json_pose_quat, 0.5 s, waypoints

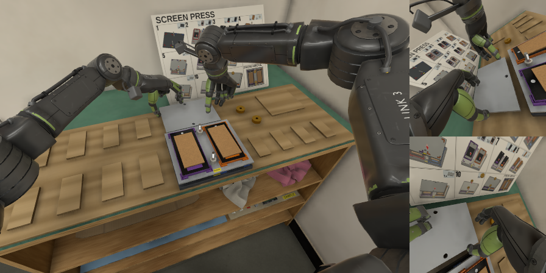R 595 -229 59, -16 19 -97, 63 -74 -25, 60, tips 15 9 124, 23 84 125, 6 84 125, -10 41 65, -21 39 59. L 638 -87 59, 7 -21 -97, -34 92 -22, 70, tips 15 -5 124, 24 -89 125, 6 -90 125, -10 -40 66, -22 -39 59. Base. Head -19 46. Camera 100 -27 465, 66 -22 -72, -32 -95 0
{"right": {"position": [0.595, -0.229, 0.059], "rotation": [0.119, -0.931, -0.343, 0.044], "gripper": 0.060, "thumb": [0.015, 0.009, 0.124], "index": [0.023, 0.084, 0.125], "middle": [0.006, 0.084, 0.125], "ring": [-0.010, 0.041, 0.065], "little": [-0.021, 0.039, 0.059]}, "left": {"position": [0.638, -0.087, 0.059], "rotation": [0.018, -0.173, 0.978, -0.111], "gripper": 0.070, "thumb": [0.015, -0.005, 0.124], "index": [0.024, -0.089, 0.125], "middle": [0.006, -0.090, 0.125], "ring": [-0.010, -0.040, 0.066], "little": [-0.022, -0.039, 0.059]}, "base": [0.000, 0.000, 0.000], "head": [-0.330, 0.801]}

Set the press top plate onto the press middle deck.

{"right": {"position": [0.596, -0.228, 0.034], "rotation": [0.117, -0.931, -0.343, 0.041], "thumb": [0.015, 0.010, 0.124], "ring": [-0.010, 0.041, 0.066]}, "left": {"position": [0.638, -0.087, 0.033], "rotation": [0.021, -0.173, 0.978, -0.112], "thumb": [0.015, -0.004, 0.124], "middle": [0.007, -0.090, 0.125], "ring": [-0.010, -0.040, 0.065], "little": [-0.021, -0.039, 0.059]}}
